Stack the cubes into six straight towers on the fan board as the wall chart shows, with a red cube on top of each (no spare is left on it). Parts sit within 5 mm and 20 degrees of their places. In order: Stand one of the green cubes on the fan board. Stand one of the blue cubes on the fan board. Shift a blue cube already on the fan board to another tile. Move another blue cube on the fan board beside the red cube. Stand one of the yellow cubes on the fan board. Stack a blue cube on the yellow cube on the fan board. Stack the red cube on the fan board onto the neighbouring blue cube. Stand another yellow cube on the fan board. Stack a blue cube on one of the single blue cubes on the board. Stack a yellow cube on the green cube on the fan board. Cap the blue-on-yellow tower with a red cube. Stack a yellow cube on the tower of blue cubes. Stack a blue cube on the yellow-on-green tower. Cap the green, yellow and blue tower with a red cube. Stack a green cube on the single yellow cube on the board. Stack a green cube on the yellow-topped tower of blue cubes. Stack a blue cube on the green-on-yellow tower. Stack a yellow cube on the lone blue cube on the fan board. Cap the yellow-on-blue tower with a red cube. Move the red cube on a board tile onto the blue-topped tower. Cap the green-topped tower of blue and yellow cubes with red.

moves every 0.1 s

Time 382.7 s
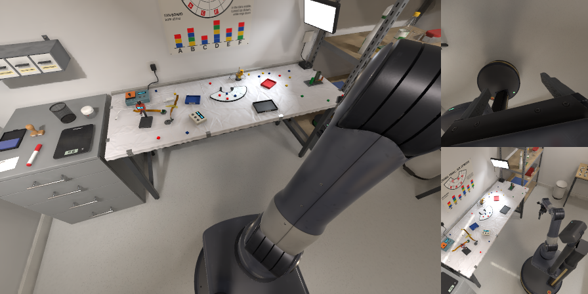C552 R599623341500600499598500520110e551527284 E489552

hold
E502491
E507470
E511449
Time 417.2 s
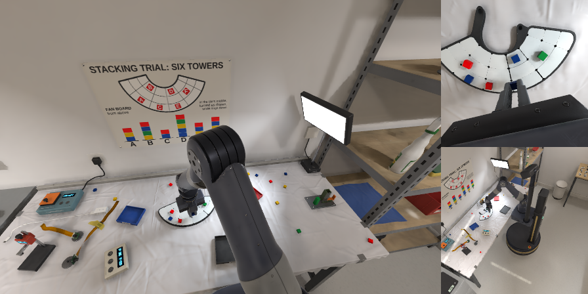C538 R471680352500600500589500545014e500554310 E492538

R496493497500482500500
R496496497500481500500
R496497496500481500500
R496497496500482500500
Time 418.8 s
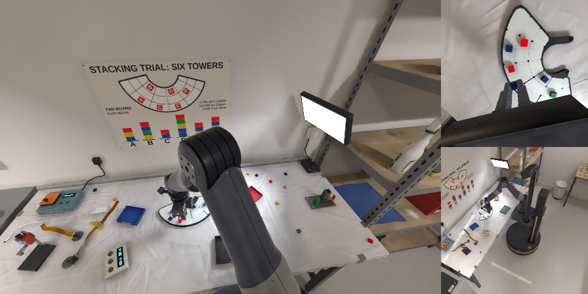C538 R463676346500600500500500600014e497552305 E492538

R499499498500493500500
hold
hold
hold
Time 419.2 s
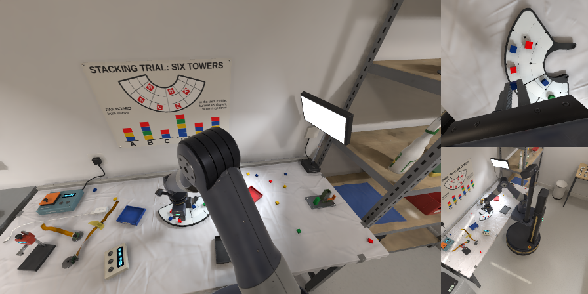C538 R463676346500600500494500600014e497552305 E492538

R501506500
R500513500
R500517500
R501518499
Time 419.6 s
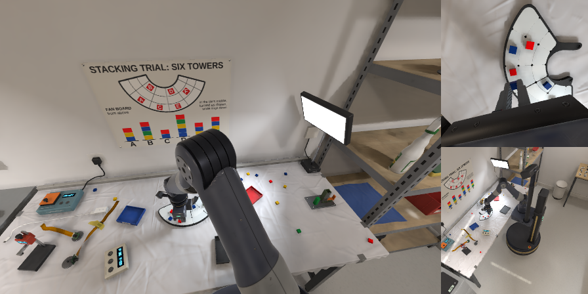C538 R463681346500600500494500600014e495555308 E492538

R501514500
R501509499
R501505500
R501503499
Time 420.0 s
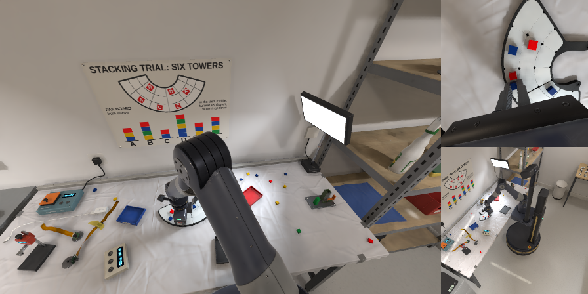C538 R463686346500600500494500600014e493558310 E492538

hold
R501500499500499500514
hold
hold
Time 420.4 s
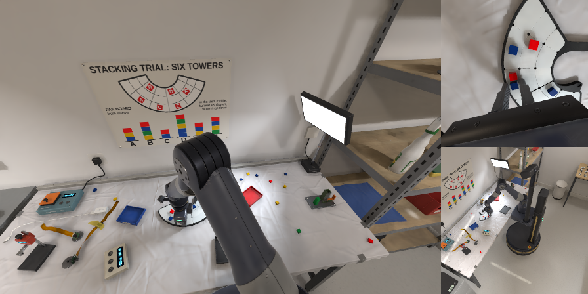C538 R463687346500600500493500600028e493558310 E492538

R501499500
hold
hold
R501492499
R503485500500501500500
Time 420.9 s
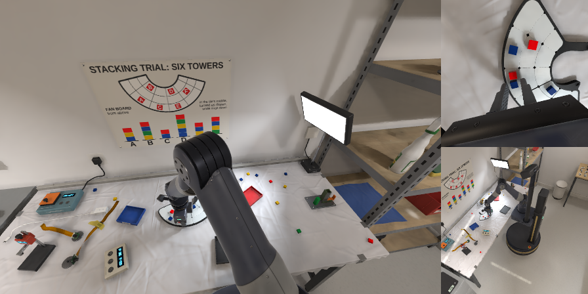C538 R463684346500600500493500600028e494557309 E492538

R513479502500504500500
R526476506500508501500
R540481509500512501500
R550490511500515500500
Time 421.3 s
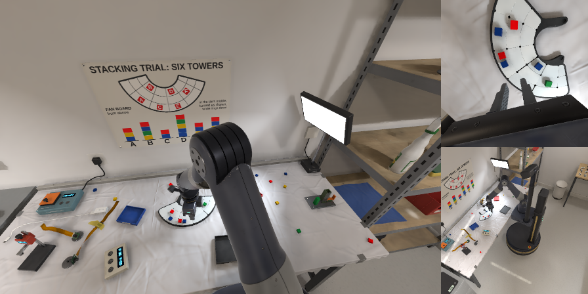C538 R476676349499600500507500600028e502551307 E492538

R553495511500516499500
R554496511500517499500
R554496512500517500500
R554497512500516500500
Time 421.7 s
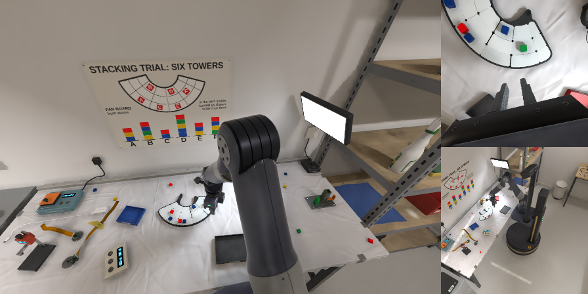C538 R499675354499600500532500595028e515547309 E492538

R554498512500516500500
R554498512500517499500
R554499512500517499500
R554500511500516499500
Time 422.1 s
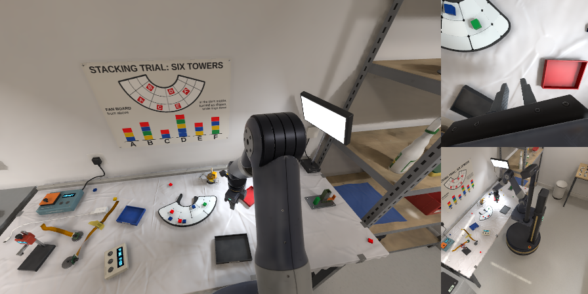C538 R522674359499600500555501584028e527546312 E492538

R554501511500516500500
R554502512500516500500
R553502512500517499500
R552503511500517499500
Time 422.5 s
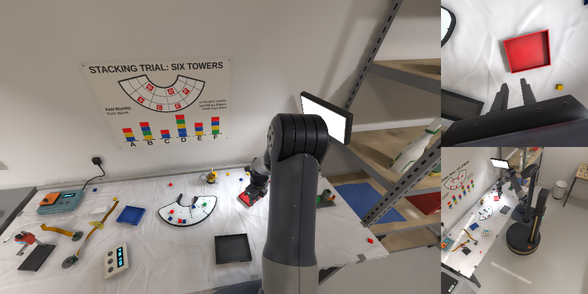C538 R545675364499600500574501567028e540548315 E492538

R553504511500516499500
R552504511501516499500
R550505511501515499500
R545505510500514500500
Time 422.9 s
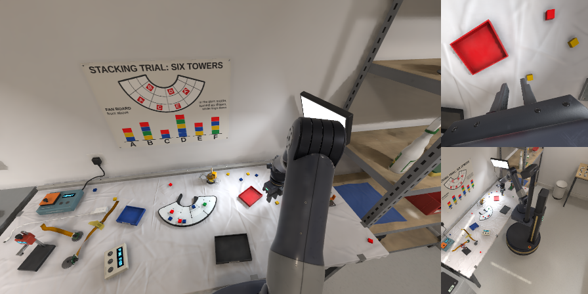C538 R567678369499600500588500548028e551553318 E492538

R533503507500510500500
R520502504500506499500
R508500501
R502500500
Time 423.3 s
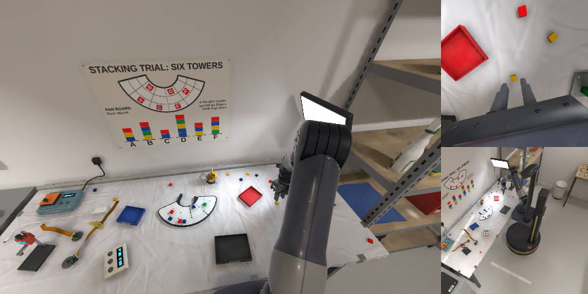C538 R574679371500600500591500541028e557556320 E492538

hold
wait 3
R499499499
hold
R499500499
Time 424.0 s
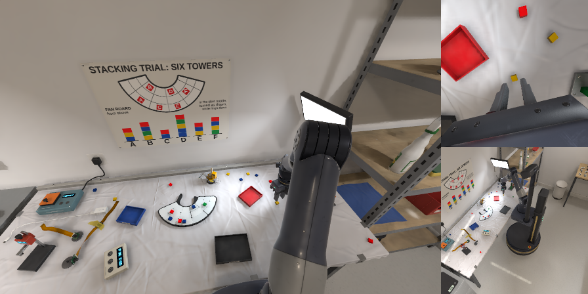C538 R574679371500600500591500541028e557555320 E492538

hold
hold
R500505499
R500512499500499500500
